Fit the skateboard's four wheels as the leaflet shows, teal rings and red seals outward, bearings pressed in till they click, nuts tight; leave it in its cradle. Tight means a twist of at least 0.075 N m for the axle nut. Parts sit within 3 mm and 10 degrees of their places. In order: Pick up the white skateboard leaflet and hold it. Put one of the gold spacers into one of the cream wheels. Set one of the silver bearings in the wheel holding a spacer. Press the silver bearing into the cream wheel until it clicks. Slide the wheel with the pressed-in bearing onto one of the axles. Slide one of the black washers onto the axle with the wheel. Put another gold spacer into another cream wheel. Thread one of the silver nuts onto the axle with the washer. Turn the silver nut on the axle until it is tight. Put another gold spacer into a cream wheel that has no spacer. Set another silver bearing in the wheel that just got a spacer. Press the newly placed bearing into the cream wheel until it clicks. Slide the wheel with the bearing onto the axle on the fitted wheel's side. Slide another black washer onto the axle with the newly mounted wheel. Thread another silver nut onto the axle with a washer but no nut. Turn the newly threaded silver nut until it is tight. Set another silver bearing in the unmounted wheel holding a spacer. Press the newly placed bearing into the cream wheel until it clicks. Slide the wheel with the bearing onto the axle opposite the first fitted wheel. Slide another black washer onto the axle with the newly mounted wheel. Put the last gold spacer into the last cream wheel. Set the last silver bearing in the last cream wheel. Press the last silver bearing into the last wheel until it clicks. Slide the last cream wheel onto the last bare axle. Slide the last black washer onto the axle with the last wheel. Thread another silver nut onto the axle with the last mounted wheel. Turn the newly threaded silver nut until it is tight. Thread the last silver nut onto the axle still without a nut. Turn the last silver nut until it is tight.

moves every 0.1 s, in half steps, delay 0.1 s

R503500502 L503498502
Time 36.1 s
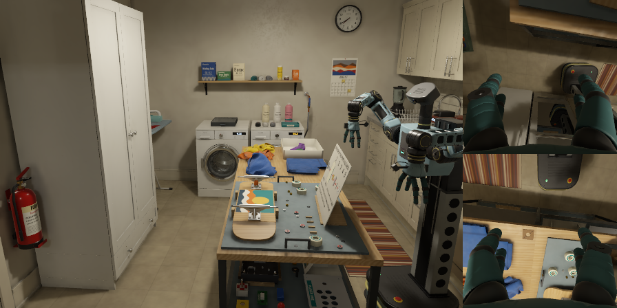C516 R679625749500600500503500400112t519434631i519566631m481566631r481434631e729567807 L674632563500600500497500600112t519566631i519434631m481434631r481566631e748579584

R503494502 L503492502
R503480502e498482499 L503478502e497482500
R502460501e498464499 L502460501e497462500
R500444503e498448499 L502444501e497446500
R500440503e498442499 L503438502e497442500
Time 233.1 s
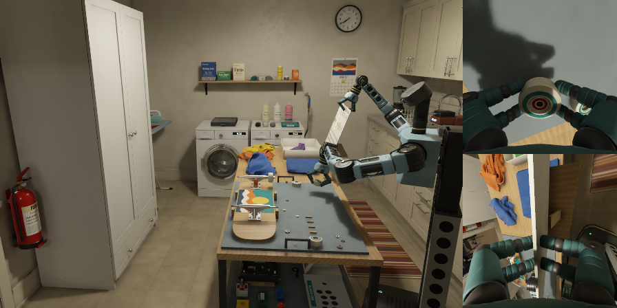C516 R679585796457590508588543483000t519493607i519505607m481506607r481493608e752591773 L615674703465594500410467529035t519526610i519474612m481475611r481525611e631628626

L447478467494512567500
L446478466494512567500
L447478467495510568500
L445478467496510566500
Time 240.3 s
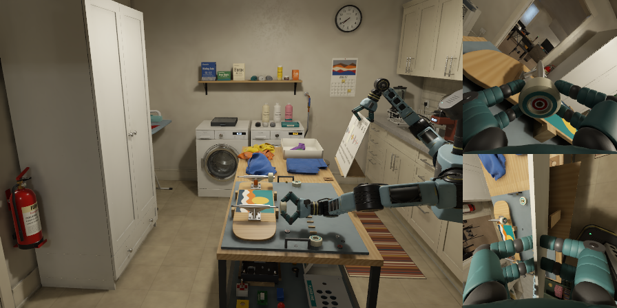C516 R669585702457590508588543482000t519493607i519505607m481506607r481493608e743591679 L550661599401501511507428569035t519526611i519474611m481475611r481525611e618621528

L492498497
L492498497
L492498497
L494498498
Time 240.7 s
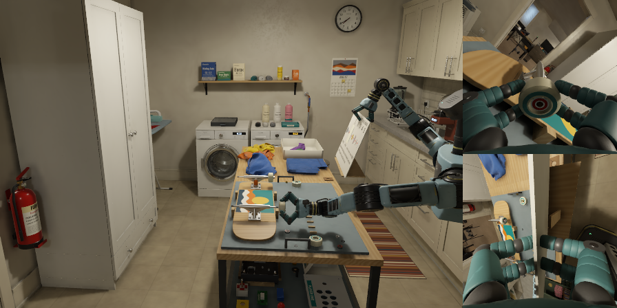C516 R669585702457590508588543482000t519493607i519505607m481506607r481493608e743591679 L549661600401500511508428569035t519526611i519474611m481475611r481525611e618622529

L492498497
R501496496 L490498497
L487498498
L486498499
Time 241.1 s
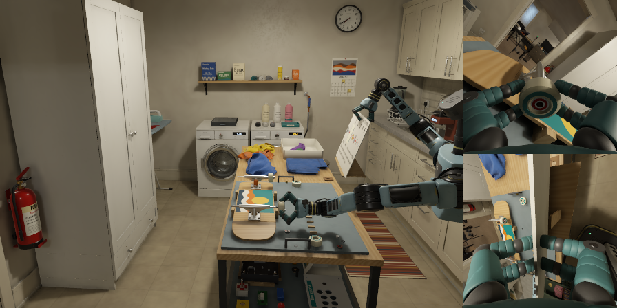C516 R669585702457590508588543482000t519493607i519505607m481506607r481493608e743591679 L548661600401500511508428569035t519526611i519474611m481475611r481525611e618622529

L484498498
L484496496
Rt500510491m500486489 L486496495
L486496495
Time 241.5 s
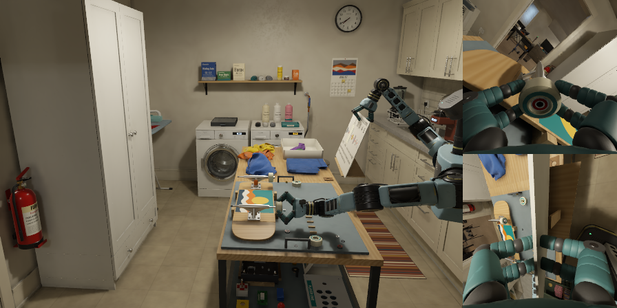C516 R669585702458590508588543482000t519493607i519505607m481506607r481493608e743591679 L545661600401500511508428569035t519526611i519475611m481475611r481525611e619622530

L485496497
L485498497
L485498497
L486496495
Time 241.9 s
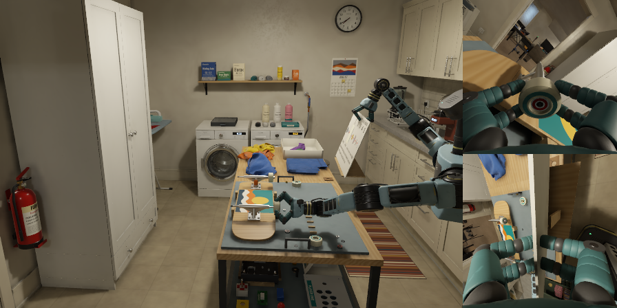C516 R669585702457590508588543482000t519493607i519505607m481506607r481493608e743591679 L543661601401500511508428569035t519526611i519475611m481475611r481525611e619623531

L486496495
L486496495
L488498496
L489498495
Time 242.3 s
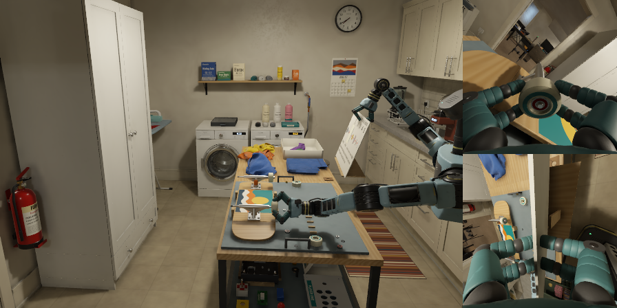C516 R669585702457590508588543482000t519493607i519505607m481506607r481493608e743591679 L541661601401500511508428569035t519526611i519475611m481475611r481525611e619623532

L491496496
L494496495
hold
hold
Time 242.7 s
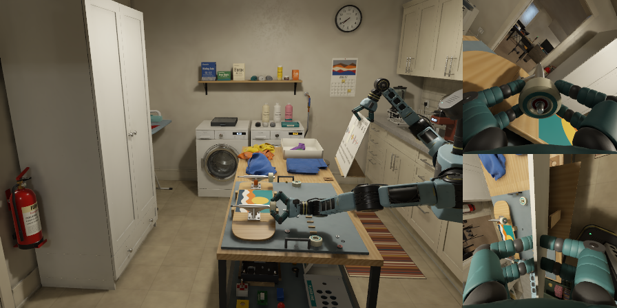C516 R669585702457590508588543482000t519493607i519505607m481506607r481493608e743591679 L539661601401500511508428569035t519526611i519475611m481475611r481525611e620624532

hold
L501498496t500496499i500507497m500506498r500493497
Lt500501500i500499500m500501500r500499500
Lt500501501i500499501m500499501r500501501
Lt500503502i500497503m500497503r500503503
Lt500507506i500494506m500493506r500507506
L502498497t500508506i500493506m500492506r500509506
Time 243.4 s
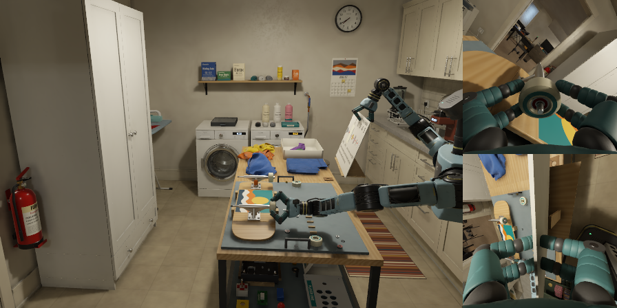C516 R669585702457590508588543482000t519493607i519505607m481506607r481493608e743591679 L539661601401500511508428569041t519528612i519472613m481473613r481528613e620624533

L512498497t500505504i500495504m500492505
L526500494t500501501i500498501m500493504r500502501
L542500493m500494502
L551498490m500498500r500499499e493486490
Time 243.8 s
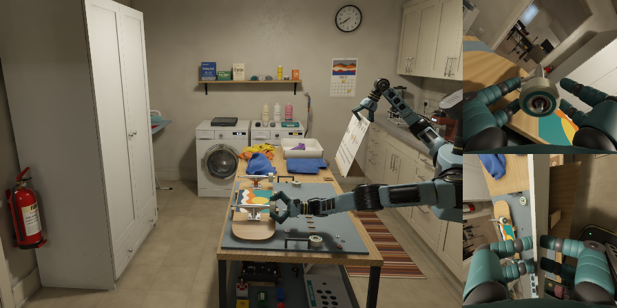C516 R669585702457590508588543483000t519493607i519505607m481506607r481493608e743591679 L540661601401500511508428569052t519534617i519466617m481465618r481535618e619623532

L550498492m500502498e495490494
L542496493
L526498494
hold
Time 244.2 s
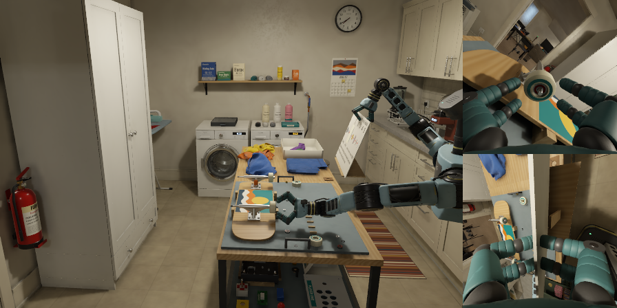C516 R669585702457590508588543482000t519493607i519505607m481506607r481493608e743591679 L549661600401500511508428569052t519534617i519466617m481465617r481534617e618621529

hold
hold
Lm500501500
hold
L510500493501500496500t500490492i500510492m500511492r500490492
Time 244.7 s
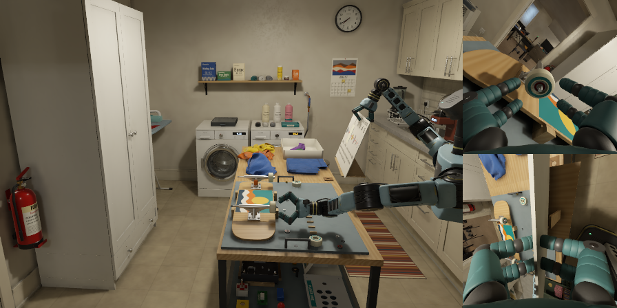C516 R669585702457590508588543482000t519493607i519505607m481506607r481493608e743591679 L549661600401500511508428569052t519534617i519466617m481466617r481534617e618621529

L524504488501498486500
L542506476501496471500t500490493i500510493m500510493r500490493
L559510469500494458500i500507497m500507497r500493497
L574512462500494448500i500503498m500502498r500497498
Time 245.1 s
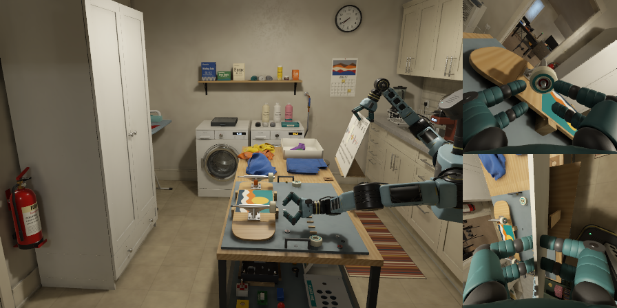C516 R669585702457590508588543482000t519493607i519505607m481506607r481493608e743591679 L555662597401513510497427568030t519523609i519477610m481477610r481523609e616619524

L582514461501492444500t500497500i500503500m500503500r500497500
L586514459502492440500t500496498i500505497m500505497r500495497
L588516457501492437500t500499500i500501500m500501500r500499500
L589516456501492437500t500497499i500505498m500505498r500495498
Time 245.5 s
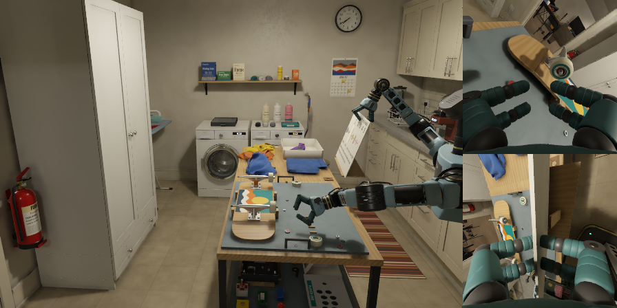C516 R669585702457590508588543482000t519493607i519505607m481506607r481493608e743591679 L569666591410543506472432567023t519520608i519481608m481481608r481519608e614615515

L589516456500492436500t500500501i500499501m500499501r500501501
L586516456500492436500e498488454
L586516456500492436500t500501501e499488460
L586518456501492437500
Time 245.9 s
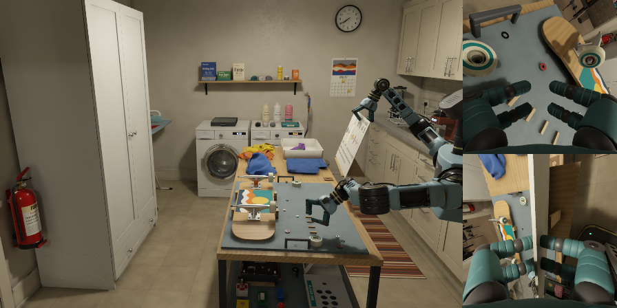C516 R669585702457590508588543482000t519493607i519505607m481506607r481493608e743591679 L583669584430572503447446566023t519519609i519480609m481480609r481520609e614614507

L586518456501492437500
L586518456500492436500
L586520456501492434500
L586520456501492434500
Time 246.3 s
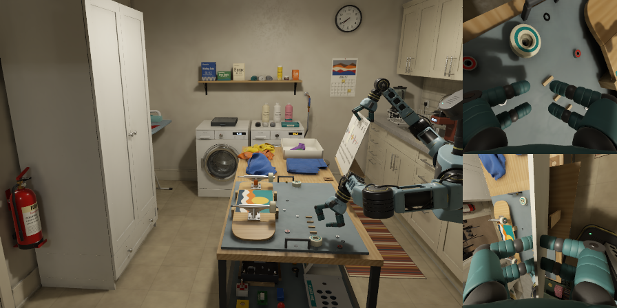C516 R669585702457590508588543482000t519493607i519505607m481506607r481493608e742591679 L598673577459591501430468563024t519520609i519480609m481480609r481520609e614614500

L586520456501492437500
L578518460501494441500
L566516466501494451500
L548512475500496463500
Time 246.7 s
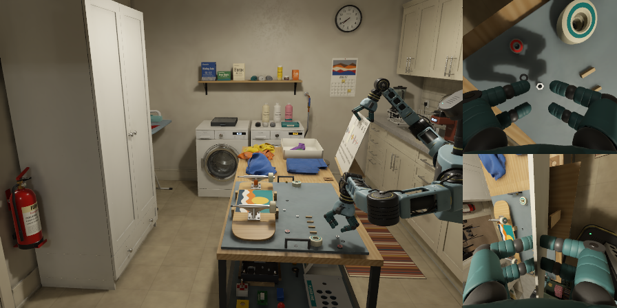C516 R669585702457590508588543482000t519493607i519505607m481506607r481493608e742591679 L611676571490599500421492560024t519520609i519480609m481480609r481520609e616616494

hold
hold
L504500495
hold
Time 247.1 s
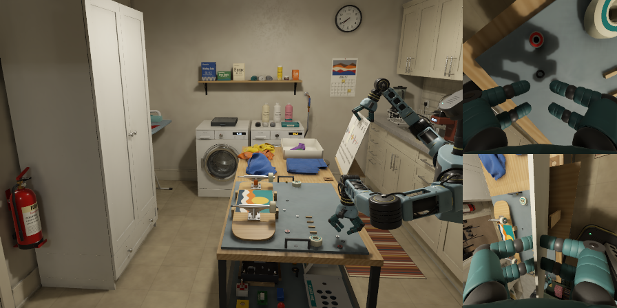C516 R669585702457590508588543482000t519493607i519505607m481506607r481493608e742591679 L614677569499600500420500559024t519520609i519480609m481480609r481520609e616617493

hold
L501510498501500498500t500499499i500502499m500502499r500499499
L503524500t500496498i500506497m500506497r500494497
L502538501t500498499i500502499m500502499r500498499
L502546501t500496498i500506497m500506497r500494497
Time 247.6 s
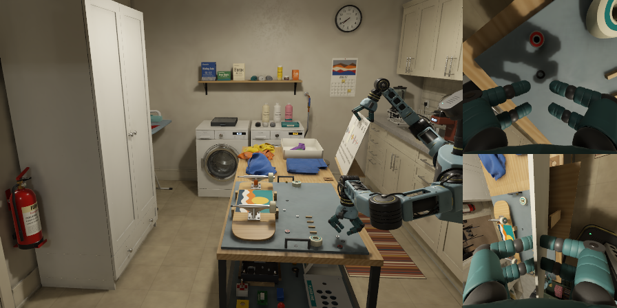C516 R669585702457590508588543482000t519493607i519505607m481506607r481493608e742591679 L615679569500600500420500559019t519518608i519483608m481483608r481518607e616619493

L502542501t500500501i500501501m500501501r500500501
L503534500t500497499i500505499m500505499r500496499
L503520500t500501502i500498503m500498503r500502503
Li500498502m500498502
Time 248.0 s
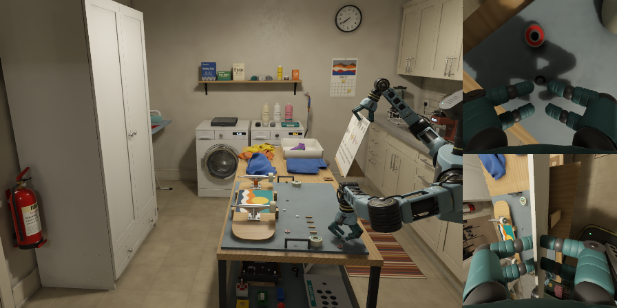C516 R669585702457590508588543482000t519493607i519505607m481506607r481493608e742591679 L615686570500600500420500559014t519516608i519486607m481486607r481515607e617621494

hold
L501500496r500501501
hold
Lm500499500
Lt500495500i500505500m500505500r500495500
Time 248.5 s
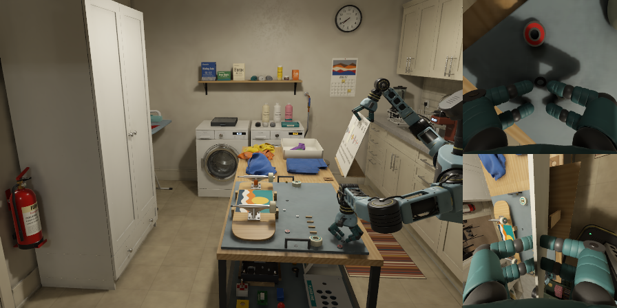C516 R669585702457590508588543482000t519493607i519505607m481506607r481493608e742591679 L615686570500600500420500559017t519516609i519484609m481484609r481516609e617621494

hold
hold
Lt500495500i500505500m500505500r500495500
Lt500495500i500505500m500505500r500495500
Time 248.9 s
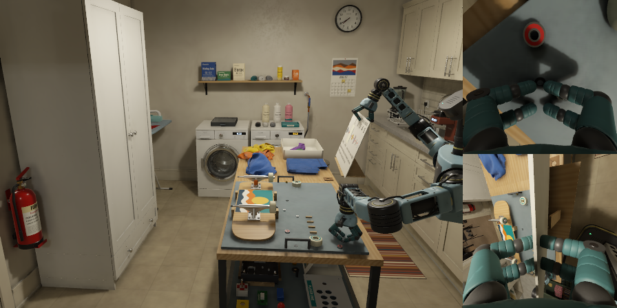C516 R669585702457590508588543482000t519493607i519505607m481506607r481493608e742591679 L615687570500600500420500559008t519512609i519488609m481488609r481512609e617621494

L501502498
L501502498t500501500i500500499m500505500r500495500
Lt500499499i500501499m500502500r500497500
L501502498t500498498i500504497m500502498r500499498
L501500498t500496498i500505497m500502497r500498497
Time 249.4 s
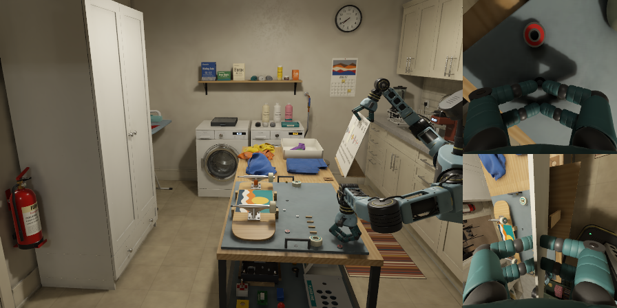C516 R669585702457590508588543482000t519493607i519505607m481506607r481493608e742591679 L615687570500600500420500559005t519510609i519489609m481493609r481507609e617621494

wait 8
L502498497
L502494497
L502488497
L501484498
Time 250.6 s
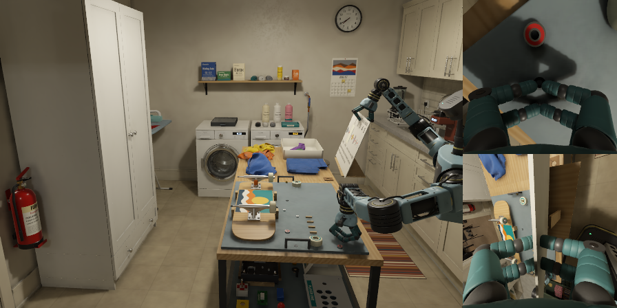C516 R669585702457590508588543482000t519493607i519505607m481506607r481493608e742591679 L615686570500600500420500559005t519510609i519489609m481494607r481507607e617621493

L501480498
L500478497
L496472499500498503500
L490470503503498507500
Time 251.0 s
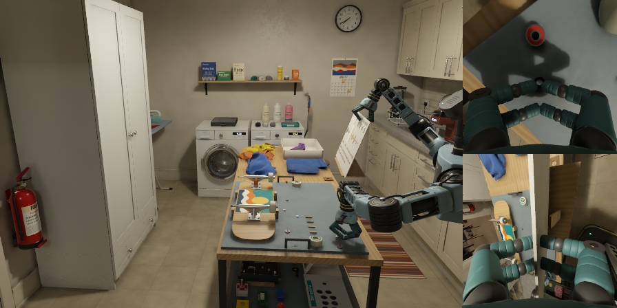C516 R669585702457590508588543482000t519493607i519505607m481506607r481493608e742591679 L615683570500600500420500559005t519510609i519489609m481494607r481507607e617620493

L483474507505498514500
L475482511505498521500
L468486517506498526500
L463488520506496529500
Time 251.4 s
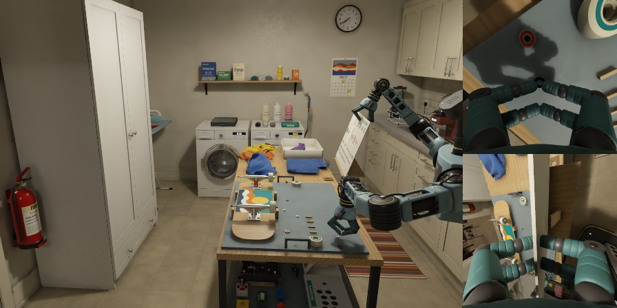C516 R669585702457590508588543482000t519493607i519505607m481506607r481493608e742591679 L611679571492600502419492558005t519510609i519489609m481494607r481507607e616619493

L460486521508496530500
L460486521507496532500
L460486521507496532500
L460488521508496533500
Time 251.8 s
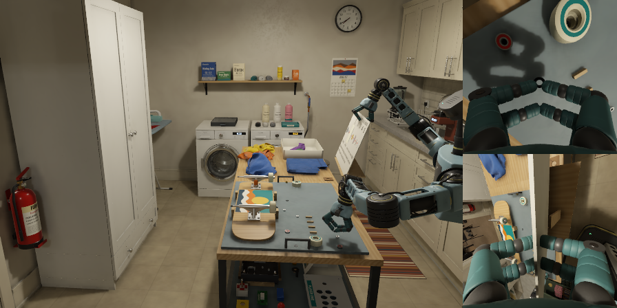C516 R669585702457590508588543482000t519493607i519505607m481506607r481493608e742591679 L604677575476597505420477556005t519510609i519489609m481494607r481507607e616618496

L460488521508496533500
L462488519508496533500
L460486521508496533500
L460488521507496532500
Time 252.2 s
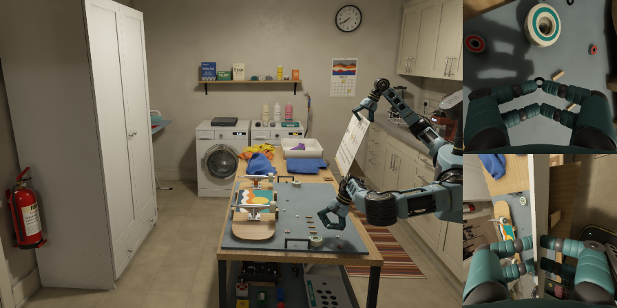C516 R669585702457590508588543482000t519493607i519505607m481506607r481493608e742591679 L596675580457590509426459553005t519510609i519489609m481494607r481507607e615618499

L460488521507498532500
L460488521507498532500
L460488521508496533500e498498520
L462488519508496533500e498498523
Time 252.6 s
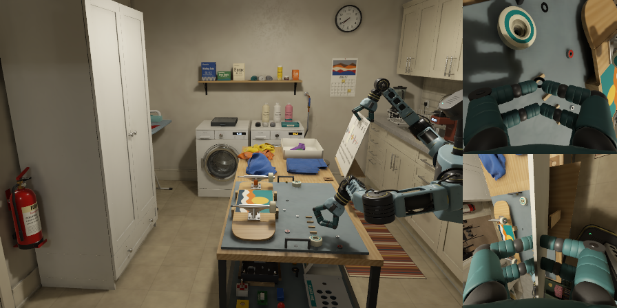C516 R669585702457590508588543482000t519493607i519505607m481506607r481493608e742591679 L589673584441580511433445550005t519510609i519489609m481494607r481507607e615618502

L460488521508496533500
L460488521507496532500
L460488521507496532500
L459488520507496532500
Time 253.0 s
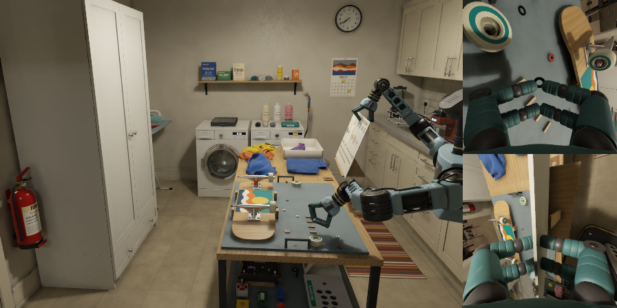C516 R669585702457590508588543483000t519493607i519505607m481506607r481493608e743591679 L583671587429570512442433546005t519510609i519489609m481494607r481507607e615618505

L460488521508498533500
L462490519508498533500
L460490521508498533500
L459488520507496532500
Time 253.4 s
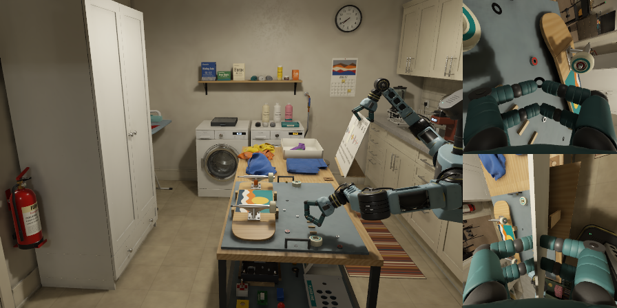C516 R669585702457590508588543482000t519493607i519505607m481506607r481493608e743591679 L575669592416553513456420542005t519510609i519489609m481494607r481507607e615619510

L459488520507496532500
L459488520507496532500
L460490521508496533500
L460490521509496531500
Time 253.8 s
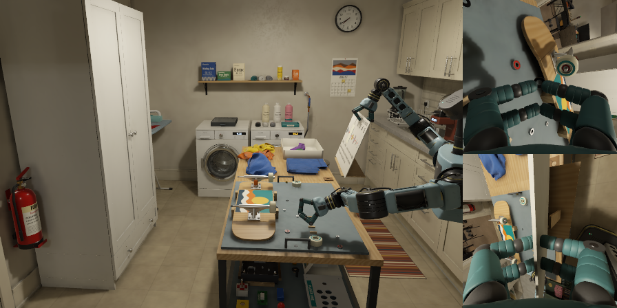C516 R669585702458590508588543482000t519493607i519505607m481506607r481493608e743591679 L569667595409539513468413538005t519510609i519489609m481494607r481507607e615621514

L459488520509496531500
L459488520507498532500
L459488520507498532500
L459490520507496532500
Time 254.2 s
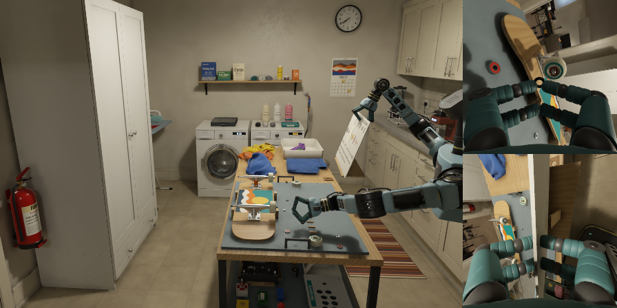C516 R669585702457590508588543482000t519493607i519505607m481506607r481493608e743591679 L561665600403520512485407533005t519510609i519489609m481494607r481507607e617624522

L463492517506496529500
L467492515506498526500
L475492511505498521500
L483494507504498515500
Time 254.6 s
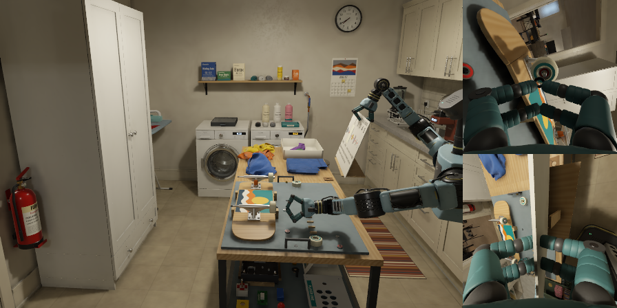C516 R669585702458590508588543482000t519493607i519505607m481506607r481493608e743591679 L555663603401504511499405530005t519510609i519489609m481494607r481507607e619627528

L490496503
L496496499502500504500
hold
hold
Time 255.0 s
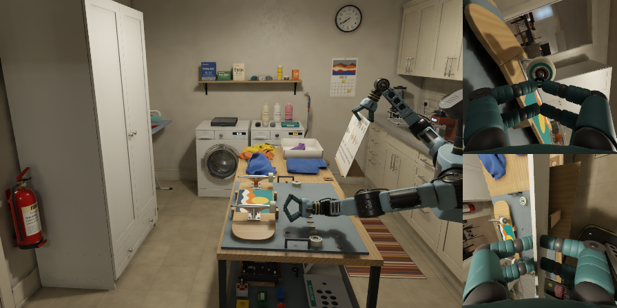C516 R669585702457590508588543482000t519493607i519505607m481506607r481493608e743591679 L553663604401501510503404529005t519510609i519489609m481494607r481507607e620628530

hold
L497496498499500502500
L493494500
L487494501499502502500t500498499i500506496
L486496499
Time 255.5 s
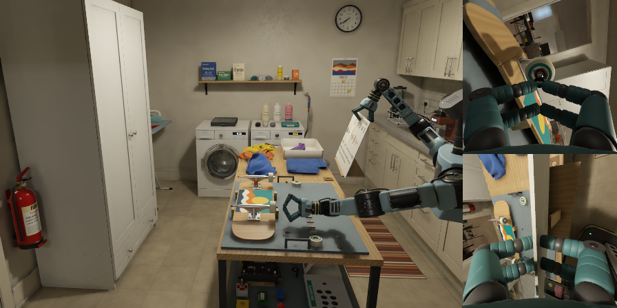C516 R669585702457590508588543482000t519493607i519505607m481506607r481493608e743591679 L553662604401500511503404529005t519510609i519489609m481494607r481507607e620628530

L484498498
L487498498
L488498499
L492498497
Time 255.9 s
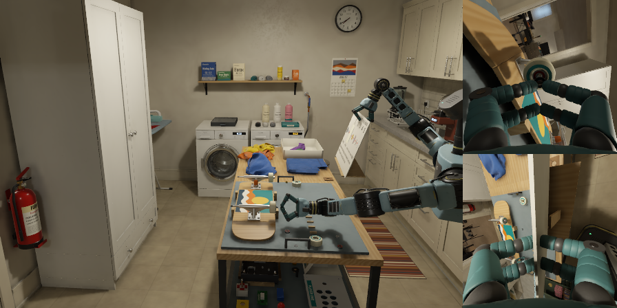C516 R669585702457590508588543482000t519493607i519505607m481506607r481493608e743591679 L550662605401500511504405530005t519510610i519490609m481494607r481507607e620628531

hold
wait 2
L500498497
hold
hold
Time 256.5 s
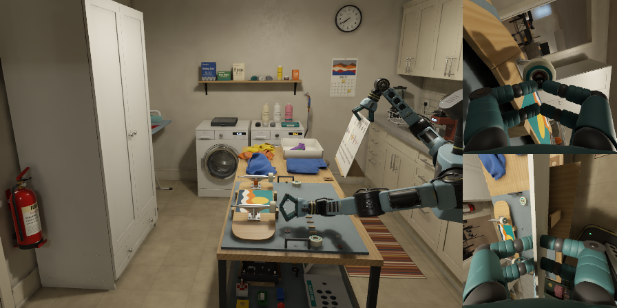C516 R669585702457590508588543482000t519493607i519505607m481506607r481493608e743591679 L549662605401500512504405530005t519510610i519490609m481494607r481507607e620628531

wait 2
L500500497
L498500496500498500500t500496497i500505497
L495500496
L495498496
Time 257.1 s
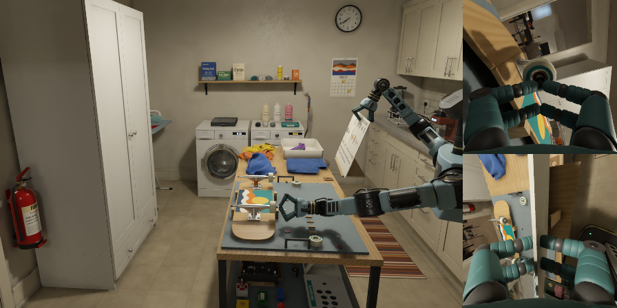C516 R669585702457590508588543482000t519493607i519505607m481506607r481493608e743591679 L548662605401500511503405530005t519510610i519490609m481494607r481507607e621628532

L495498496
L495498496
L494498498
L494498498
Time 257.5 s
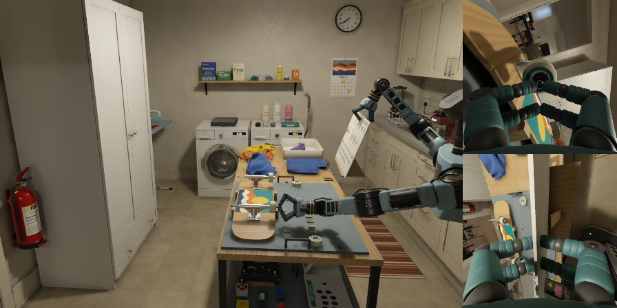C516 R669585702457590508588543482000t519493607i519505607m481506607r481493608e743591679 L547662605401500511503405530005t519510609i519489609m481494607r481507607e621628532

L494498498
L492498497
L492498497
hold
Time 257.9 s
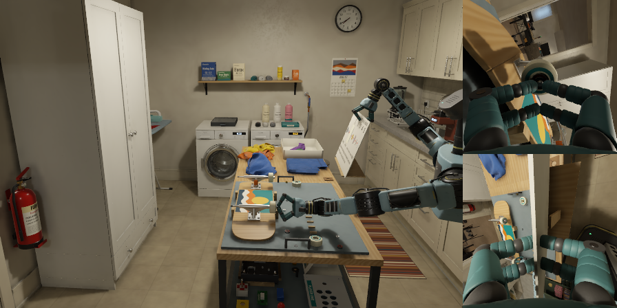C516 R669585702457590508588543482000t519493607i519505607m481506607r481493608e743591679 L546662605401500511503405530005t519510609i519489610m481494607r481507607e621628533

L498498496
hold
hold
hold
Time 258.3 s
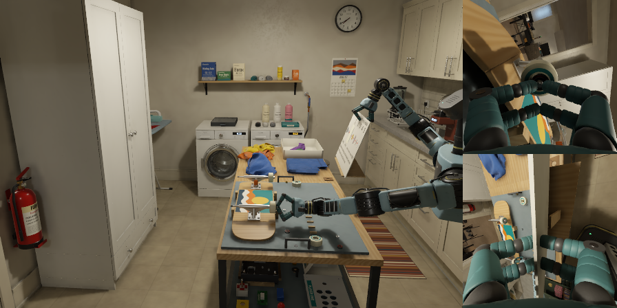C516 R669585702457590508588543482000t519493607i519505607m481506607r481493608e743591679 L545662605401500511503405530005t519510609i519489610m481494607r481507607e621628533

hold
L498498496
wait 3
Lt500498498i500504497r500499499
Lt500499500i500501499m500501500r500499500
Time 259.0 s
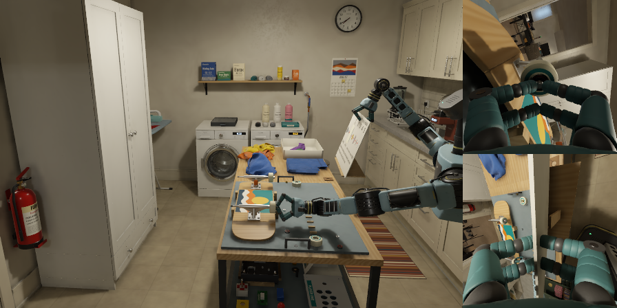C516 R669585702457590508588543482000t519493607i519505607m481506607r481493608e743591679 L545662605401500511503405530005t519510609i519489610m481494607r481507607e621628533

Lt500501500i500499500m500499500r500501500
Lt500503500i500496500m500496500r500503500
Lt500506500i500494500m500494500r500505500
Lt500511500i500489500m500488501r500511501
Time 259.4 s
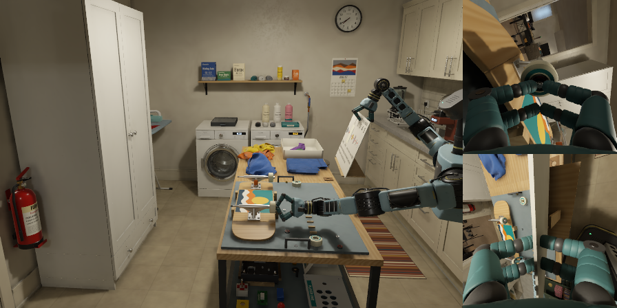C516 R669585702457590508588543483000t519493607i519505607m481506607r481493608e743591679 L545662605401500511503405530008t519512609i519487609m481492608r481508608e621628533

Lt500508500i500493500r500510501
Lt500506500i500494500m500492501r500508501
Lt500501500i500497500
hold
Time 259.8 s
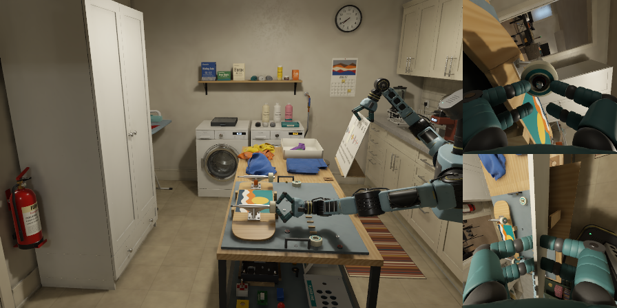C516 R669585702457590508588543482000t519493607i519505607m481506607r481493608e743591679 L545662605401500511503405530025t519521609i519480609m481481609r481518609e621628533

Lr500501500
hold
L506500495
L523500492501500498500
L543500484504498495500i500501500e490492483
